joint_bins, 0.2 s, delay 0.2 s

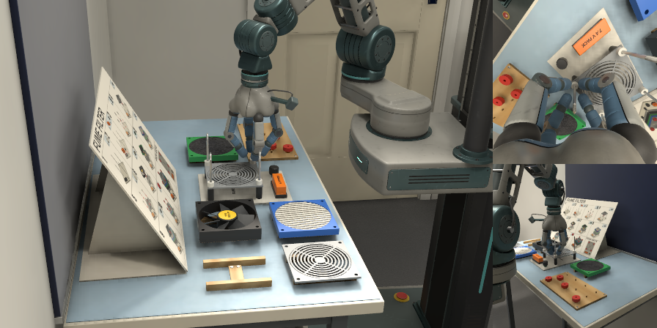R joints 69 -106 22 107 0 51 30, 422 71 75, 0 0 -100, 99 12 0, 24, tips 0 -22 157, 22 0 157, 0 22 157, -21 0 157. Torso joints 548. Base. Camera 564 1417 696, -8 -90 -44, -100 9 1

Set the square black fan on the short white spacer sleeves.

117 133 121 114 129 149 134 117 128 110 128 147 128 128 128 147 128 109 128 128 128 128 128 128
